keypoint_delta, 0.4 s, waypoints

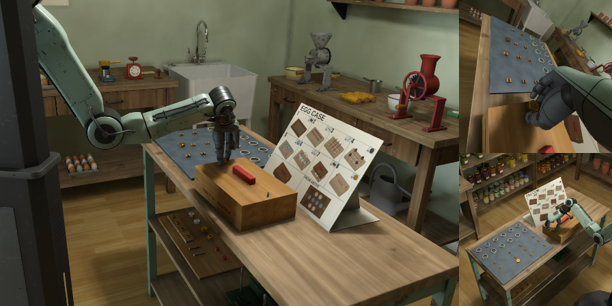R -3 568 1388, 1 100 0, 20 0 98, 33, tips 19 30 148, 31 82 150, 8 82 150, -13 48 80. Base. Camera 674, 1 37 93, 100 -4 0

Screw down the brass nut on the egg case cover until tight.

R500500500528500506472500492t500501500i500497500m500499500r500500500
